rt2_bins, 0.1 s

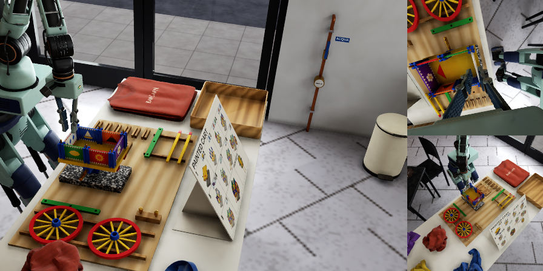R 342 -236 206, 0 0 -100, -100 1 0, 18. Base. Camera 955 -1403 1070, -12 81 -57, 98 19 7

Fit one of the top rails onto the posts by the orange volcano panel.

0 137 137 133 128 128 128 196 128 128 128
